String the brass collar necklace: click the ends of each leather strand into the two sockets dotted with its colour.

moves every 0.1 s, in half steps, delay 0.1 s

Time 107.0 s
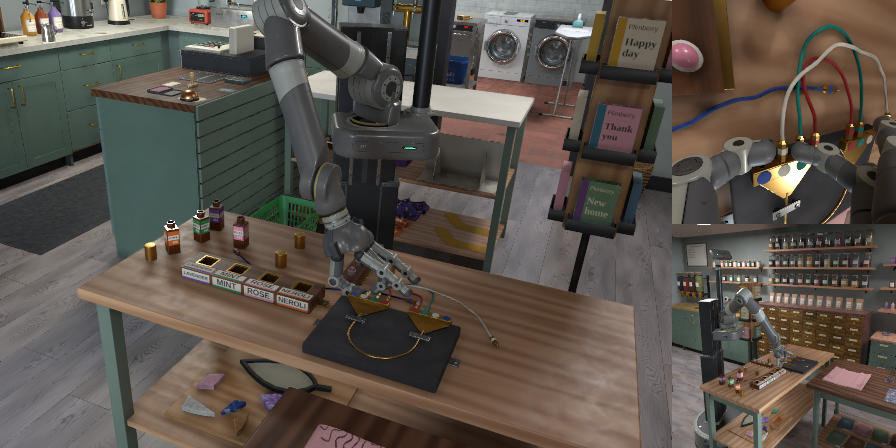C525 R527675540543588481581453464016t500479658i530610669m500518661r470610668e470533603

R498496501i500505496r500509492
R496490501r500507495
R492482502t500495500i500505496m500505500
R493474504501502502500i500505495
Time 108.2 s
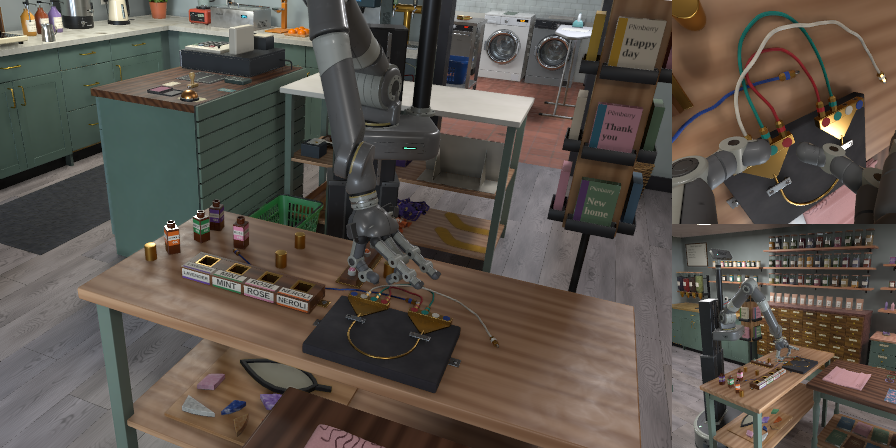C525 R535665536527593474565463433026t500474658i530623659m500523660r470624657e496516600

R546498481503540503500
R544498479501540502500
R542500480501538502500
R540500480501536502500
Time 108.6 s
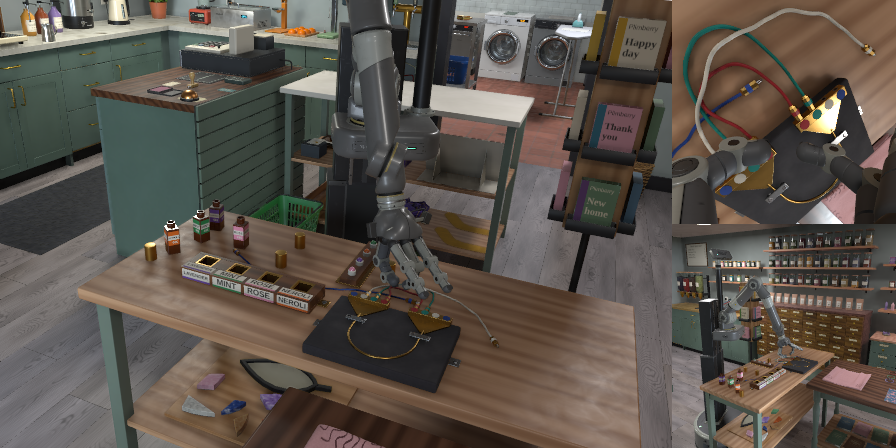C525 R545665532516594470543466417026t500474658i530623659m500523660r470624657e518512595

R540500480498536501500
R541500482498536501500
R541500482501536502500
R543500482501536502500
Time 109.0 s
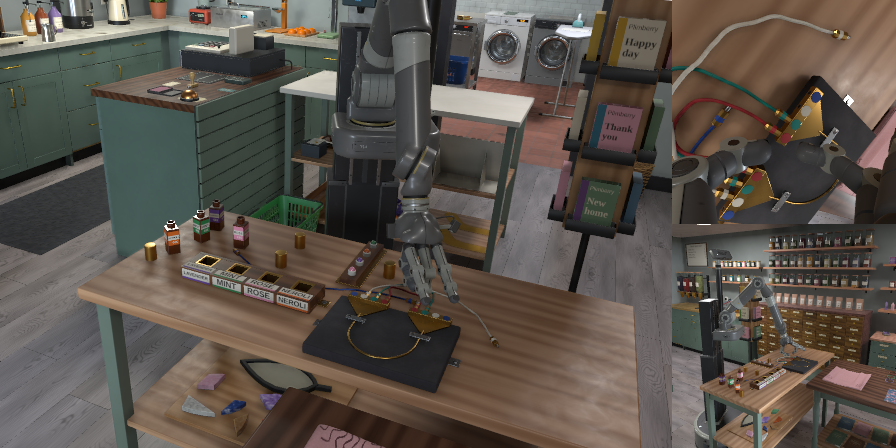C525 R553665527507594466518466408026t500474658i530623659m500523660r470624657e540512595

R544500479500536500500e604518516
R542500480500538500500e601524517
R546500479499542502500e606530522
R554502476499546502500e607540526
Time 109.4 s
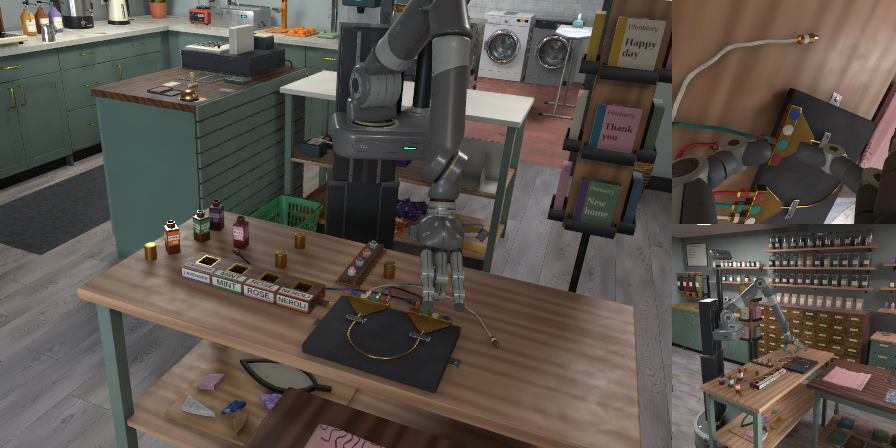C525 R562665523498594467491466406026t500474658i530623659m500523660r470624657e562516598

R558506471501552502500e609554525
R560510469502556501500
R564518467504556499500
R565526467507556496500
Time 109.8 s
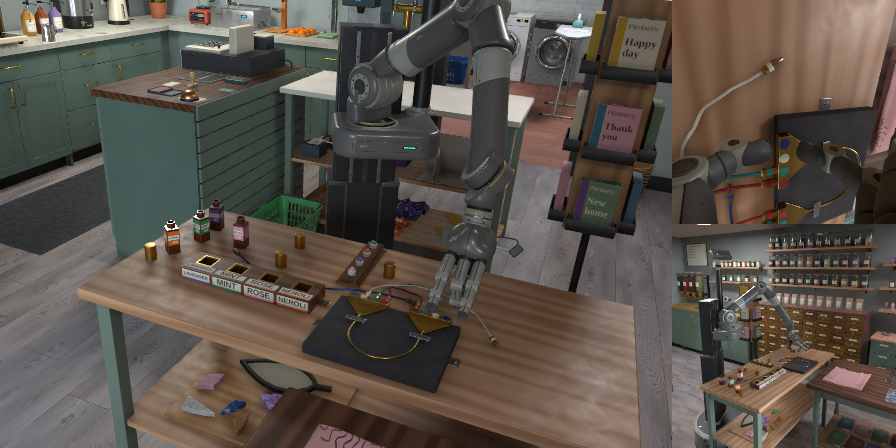C525 R574666517485594471456467416026t500474658i530623659m500523660r470624657e585527603

R559530467508554491500
R554530470509550489500
R538522479507538490500
R525514487504524493500
